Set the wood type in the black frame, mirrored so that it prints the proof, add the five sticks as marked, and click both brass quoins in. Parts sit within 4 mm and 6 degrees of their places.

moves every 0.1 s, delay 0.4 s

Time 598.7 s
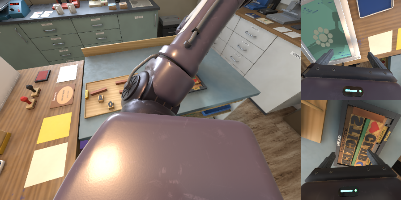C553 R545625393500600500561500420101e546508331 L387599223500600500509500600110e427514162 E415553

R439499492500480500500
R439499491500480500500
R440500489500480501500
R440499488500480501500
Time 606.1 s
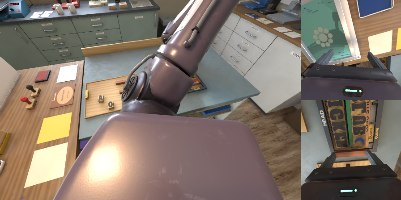C553 R528628382500600500527500404095e543503329 L387599223500600500509500600110e427514162 E415553

R504506500
R505502500
R505499500
R504499500
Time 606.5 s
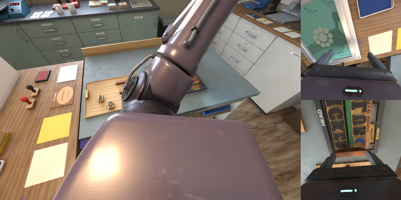C553 R529630382500600500527500404095e544505331 L387599223500600500509500600110e427514162 E415553

R503500500
R502502499
R502504499
R501506499
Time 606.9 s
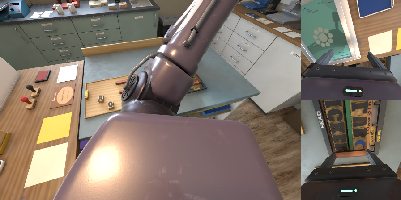C553 R530632383500600500527500404095e544506331 L387599223500600500509500600110e427514162 E415553

R501505499
R501506499500500500510
R501506499500500500506
hold
